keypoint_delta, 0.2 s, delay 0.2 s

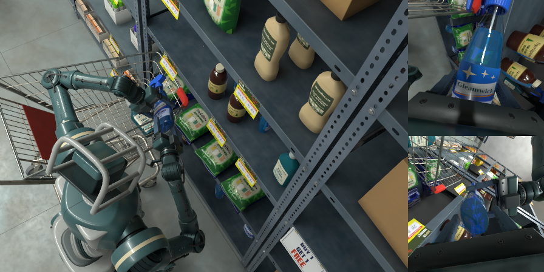R -47 1465 831, -16 15 98, -72 -70 -1, 77. L -56 1482 903, 70 71 -2, 69 -68 23, 84. Base. Camera 2522, 6 88 47, 100 -7 0

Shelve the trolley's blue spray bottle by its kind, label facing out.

R502493452517499497509507504 L500497509490509503508493515 B500500500
